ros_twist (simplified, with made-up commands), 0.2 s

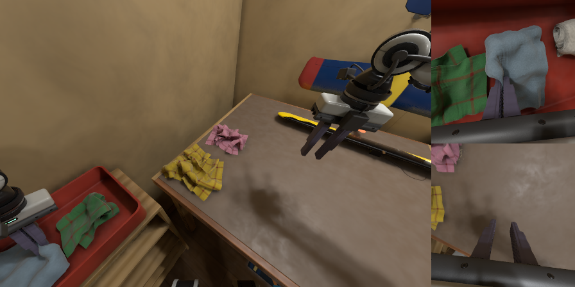R 434 -284 981, 2 8 -100, -26 -96 -8, 30. L 228 477 823, -23 15 -96, -79 55 27, 3. Base. Head 0 45. Camera 151 0 1300, 71 0 -71, 0 -100 0

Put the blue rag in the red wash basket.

right_twist: {linear: {x: 0.000, y: 0.000, z: 0.000}, angular: {x: 0.00, y: 0.00, z: 0.00}}
right_gripper: {position: 0.030}
left_twist: {linear: {x: -0.023, y: 0.012, z: -0.039}, angular: {x: -0.26, y: -0.35, z: 0.00}}
left_gripper: {position: 0.000}
cmd_vel: {linear: {x: 0.000, y: 0.000}, angular: {z: 0.00}}
head: {pan: 0.00, tilt: 0.00}
